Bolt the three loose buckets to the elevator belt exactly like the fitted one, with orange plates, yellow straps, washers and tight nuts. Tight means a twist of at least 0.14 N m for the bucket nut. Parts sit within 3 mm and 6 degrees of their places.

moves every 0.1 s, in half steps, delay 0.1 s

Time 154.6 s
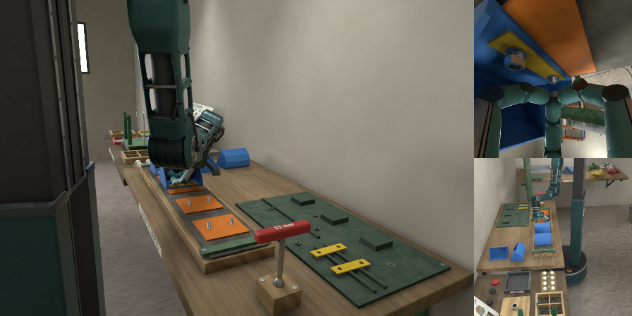C515 R448584484432573502460466415006t500486636i513508636m497502633e468538403

R500506500
R500514500
hold
hold
hold
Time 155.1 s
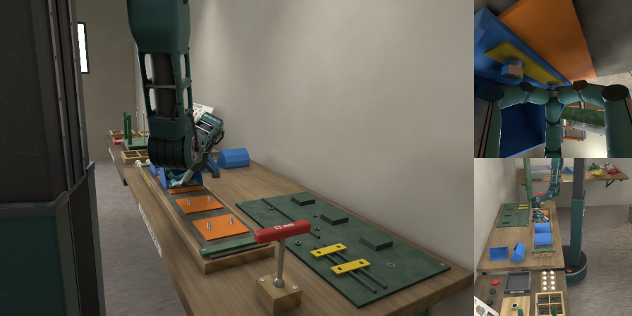C515 R448586484432573503460466415006t500486636i513508636m497502633e468538403

R502502500
R502506500t500502499m501500499
R502506502
R500506500
R500504500m500500501
R500504500
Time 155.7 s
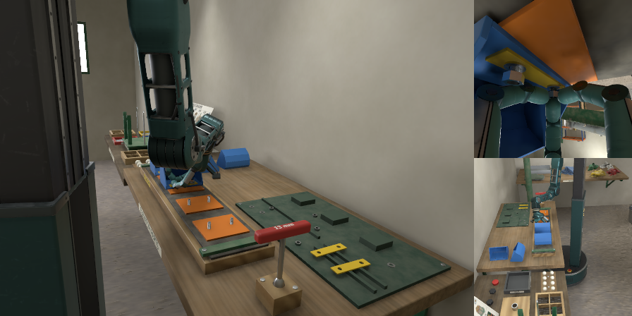C515 R449587484432573503460466415005t500486636i513508637m497502632e468538403

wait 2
Rt500501500i498499499m500500501
R500502500t500500499i499500500m501500500
Rt500499500i501500500m499501500
Rt500498500i502501500m498501500
Rt500497500i502501500m497502500
Rt500497500i503502500
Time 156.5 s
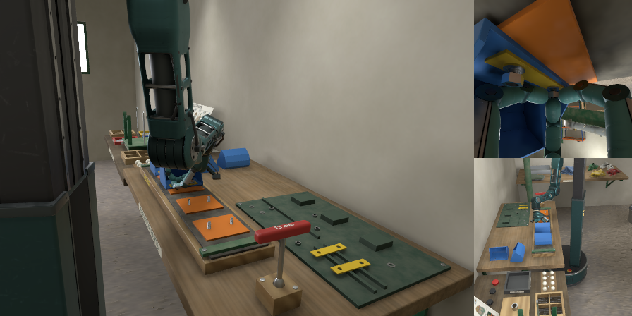C515 R449587484432573503460466415008t500484637i514508637m496502632e468538403

Rm497502501
Ri501501500m493504502
Rt500501500i499499500m492504503
Rm493504503
Rm494504503
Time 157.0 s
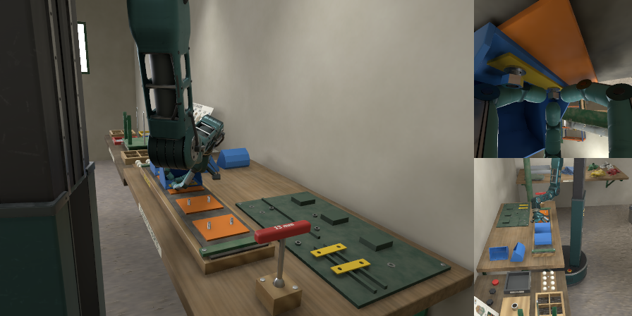C515 R449588484432573503460466415016t500482637i517510637m490506633e468538403

R500498500m494503502
R500498498m494503502
R500498498m495503502
R500496498
R502496498
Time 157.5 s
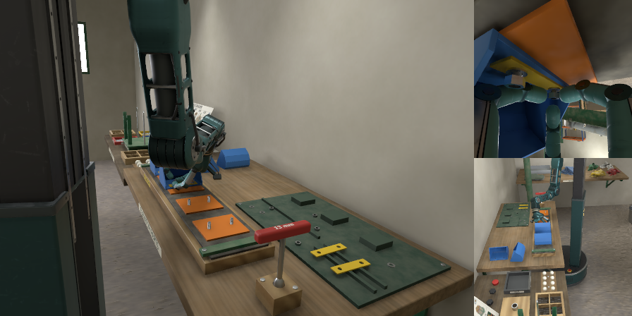C515 R450587484432573503460466415018t500483637i516509637m486508635e468538403

R503492497
R505486495500500500500
R509470490t500494500i505503500m493504502
R514450485t500488501i509505500m491505501
R513428487t500485502i513508503m488507503
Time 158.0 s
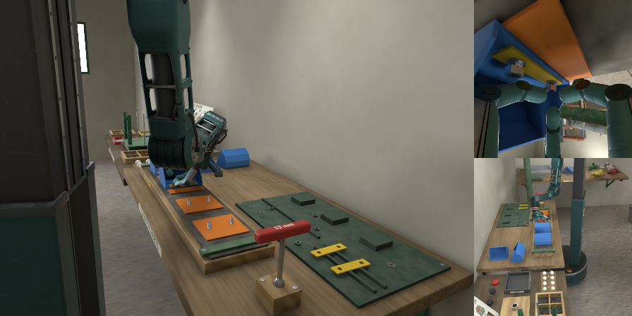C515 R451583483432573503460466415022t500481637i516510637m482511637e468538402

R508406494t500486507i515509510m487508510
R500398500t500485514i513507513m488507513
R495408505t500484512i516509512m488507510
R495428505t500483507i516509506m485509506
R497454503t500484502i517510503m483510503
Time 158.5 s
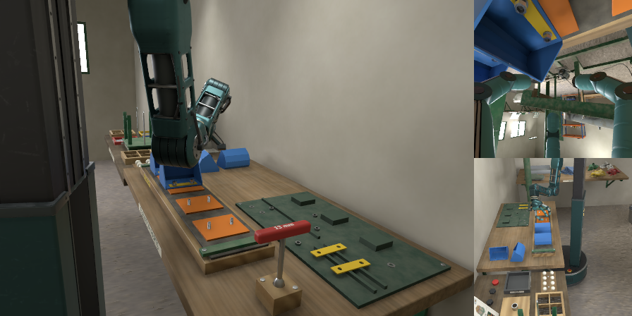C515 R452560481432574503460466415070t500457650i538522650m463522650e470538406

R500476500t500482500i516509500m482510501
R500490500t500480500i516509500m484509500
Rt500481500i516509500m484509500
R500500500t500483500i515509500m485509500
hold
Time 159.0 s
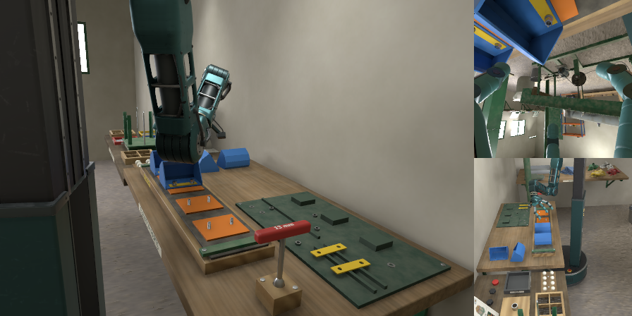C515 R452553482432573503460466415129t500427653i563537653m437536653e470537409

hold
Rt500497500 B498500499
Rt500499500 B491500498
B481500495
B471500493
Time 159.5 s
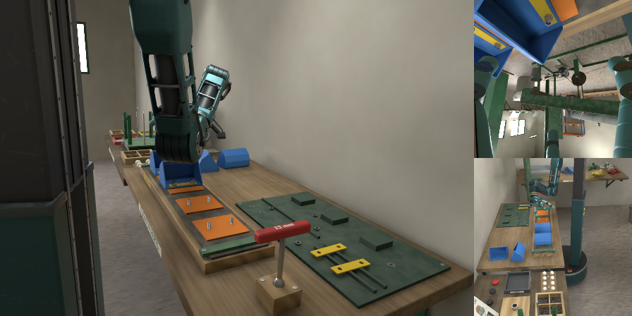C515 R451553482432573503460466415148t500415653i573542653m427542653e469537409

B462500490
B454501488
B447501486
B441501486
B436501485
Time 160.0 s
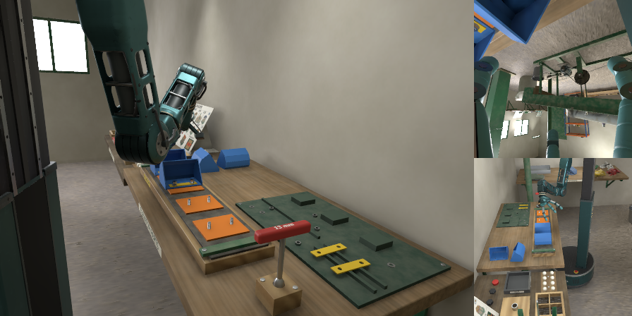C515 R433553478432573505457466417148t500416653i573542653m427542653e449537404

B433501484
B432501484
B432501483
B434501483
B437501485
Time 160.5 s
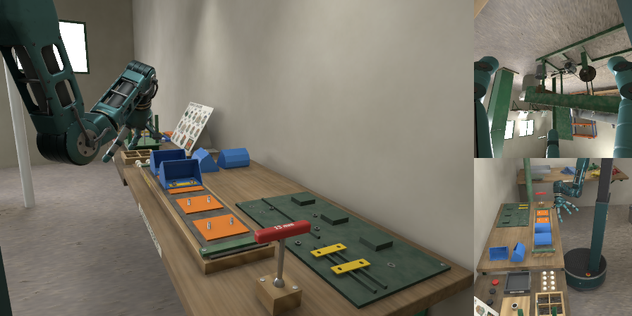C515 R403553472433573510452466419148t500416653i573542653m427542653e414537398

B441501486
B446501487
B454501489
B462500491
B471500494
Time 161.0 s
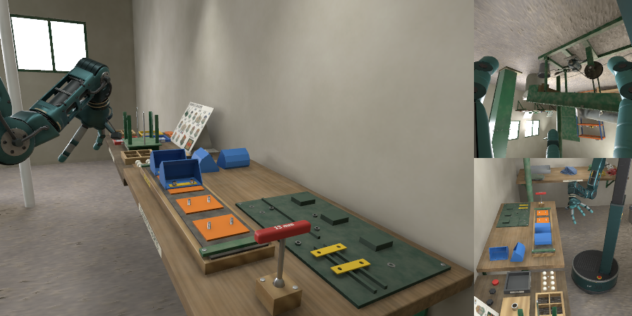C515 R377553469433573513447466422148t500416653i573542653m427542653e384537395

B480500495
B490500497
B498500502
B502500511
B503500523
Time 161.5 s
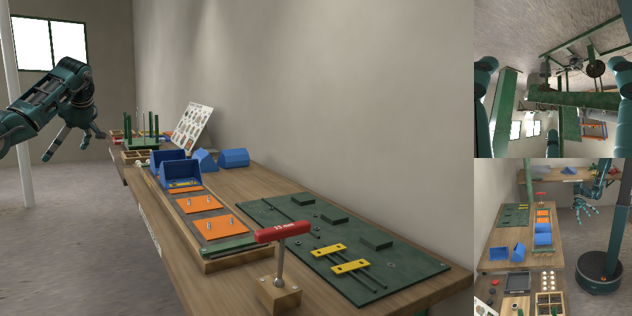C515 R369553469434573514447466423148t500416653i573542653m427542653e375537394

B505500535
R496500501 B506500546
B507501555
B508501563
R500500500 B509501568
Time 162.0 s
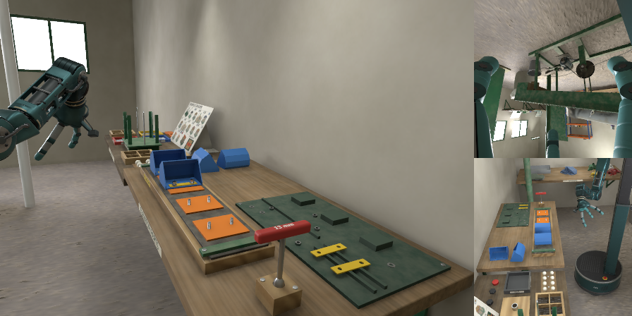C515 R358553471432573504458466416148t500416653i573542653m427542653e375537398

B510501573
B511501576
B511501577
B510501577
B510501575
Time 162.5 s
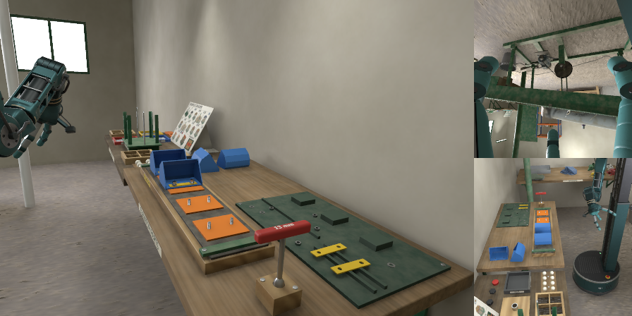C515 R336553472434573486483466408148t500416653i573542653m427542653e372537406

B509501572
B509501566
B508501558
B507501550
B505501540
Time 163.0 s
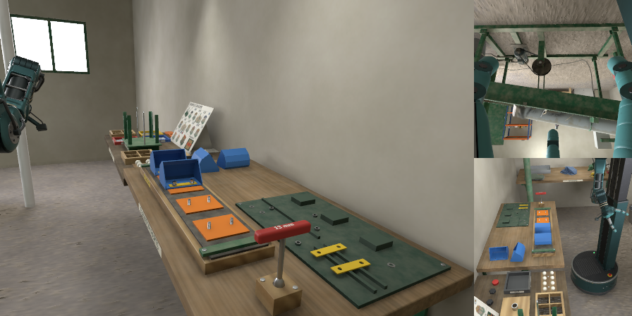C515 R316553466440573469507466406148t500416653i573542653m427542653e368537412

B504501529
B502500518
R502500500 B501500508
B505500504
B514501506
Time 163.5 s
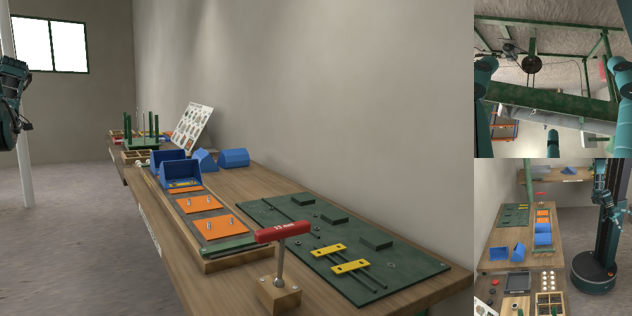C515 R309553463443573463516466407148t500416653i573542653m427542653e366537414

B525501510
B536501511
B545501513
B552501518
B558501522
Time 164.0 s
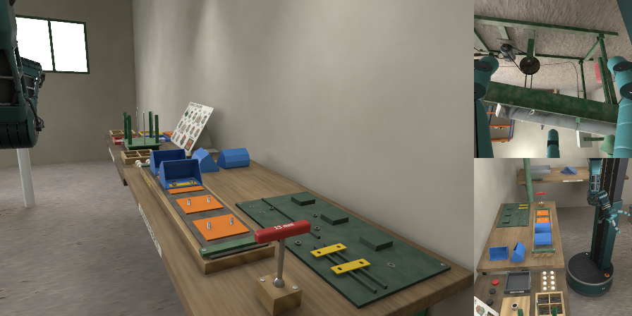C515 R315553471445573461521466408148t500416653i573542653m427542653e374537426

B563501524
B565502526
B567502528
B567502527
B565501525
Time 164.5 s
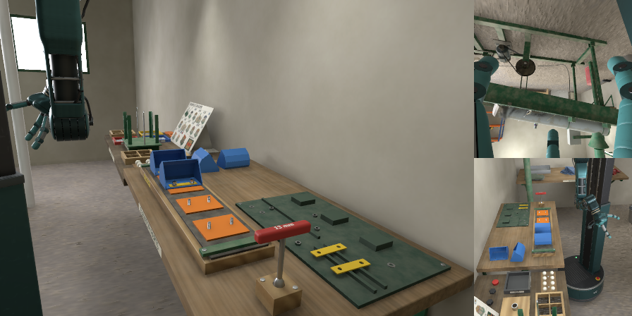C515 R329553493449573455529466411148t500416653i573542653m427542653e392537453

B561501524
B556501523
B549501521
B541501517
B532501513
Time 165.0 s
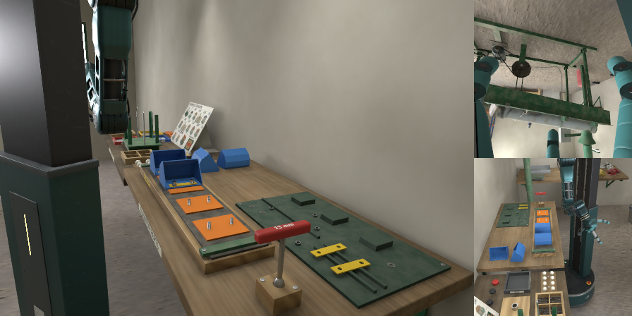C515 R341553516453573450538466414148t500416653i573542653m427542653e408537483

B522500508
B512500503
hold
hold
hold
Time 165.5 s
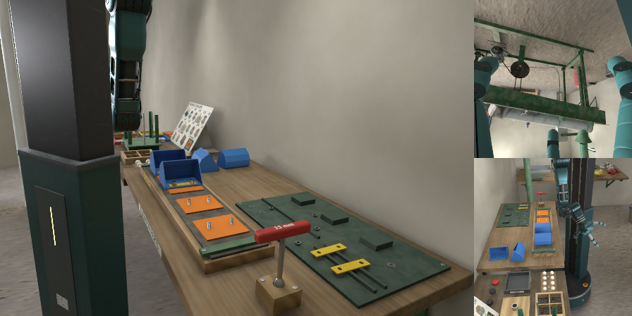C515 R344553522454573449540466415148t500416653i573542653m427542653e411537489

hold
hold
hold
hold
hold
